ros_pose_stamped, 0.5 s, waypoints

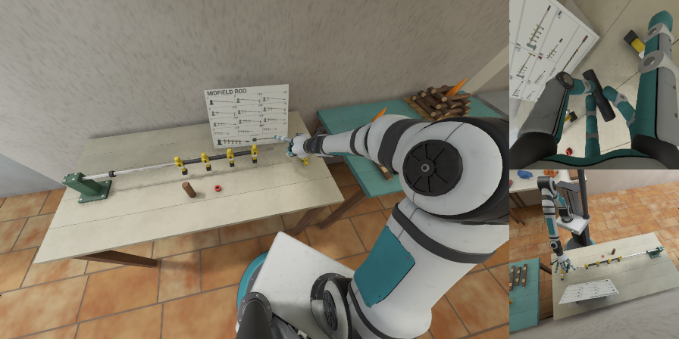R 562 320 944, 45 50 -74, -75 -25 -62, 17, tips 0 -11 142, 100 -33 140, 16 13 145, -14 11 144, -89 -29 145. Base. Camera 3 221 1563, 48 26 -84, 48 -88 0
pose: {position: {x: 0.5618, y: 0.3200, z: 0.9436}, orientation: {x: -0.788, y: 0.499, z: -0.057, w: 0.357}}
gripper: {position: 0.0172}
thumb: {thumb_x: 0.0000, thumb_y: -0.0112, thumb_z: 0.1417}
index: {index_x: 0.1000, index_y: -0.0329, index_z: 0.1399}
middle: {middle_x: 0.0158, middle_y: 0.0133, middle_z: 0.1450}
ring: {ring_x: -0.0145, ring_y: 0.0106, ring_z: 0.1445}
little: {little_x: -0.0889, little_y: -0.0290, little_z: 0.1450}
base: {forward: 0.0000, left: 0.0000, turn_left: 0.000}

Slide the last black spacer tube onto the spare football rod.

pose: {position: {x: 0.5674, y: 0.3213, z: 0.9490}, orientation: {x: -0.588, y: 0.744, z: -0.169, w: 0.266}}
gripper: {position: 0.0027}
thumb: {thumb_x: 0.0000, thumb_y: -0.0110, thumb_z: 0.1417}
index: {index_x: 0.1000, index_y: -0.0329, index_z: 0.1400}
middle: {middle_x: 0.0079, middle_y: 0.0112, middle_z: 0.1422}
ring: {ring_x: -0.0066, ring_y: 0.0091, ring_z: 0.1417}
little: {little_x: -0.0894, little_y: -0.0292, little_z: 0.1450}
base: {forward: 0.0001, left: -0.0001, turn_left: 0.000}
